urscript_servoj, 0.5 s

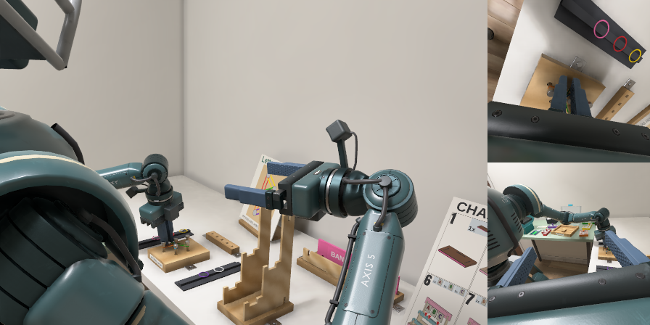R joints 41 30 -14 103 -52 88 -52, 391 -98 340, -32 95 -7, 94 32 9, 110. L joints 30 52 -30 106 -131 97 138, 462 347 47, 19 10 -98, 93 29 21, 8. Torso joints 377. Base. Camera -9 -586 530, 59 77 -25, 80 -60 3
servoj([0.7212, 0.5287, -0.2482, 1.7923, -0.9037, 1.5273, -0.9145]) # right
rq_move(0) # right
servoj([0.5253, 0.9055, -0.5216, 1.8501, -2.2799, 1.7011, 2.4011]) # left
rq_move(236) # left
set_torso([0.377])
set_base([0.000, 0.000, 0.0000])

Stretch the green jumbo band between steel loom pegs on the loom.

servoj([0.4446, 0.9327, -0.4293, 1.8676, -2.2809, 1.7091, 2.6454]) # left
rq_move(200) # left
set_base([0.000, 0.000, -0.0001])
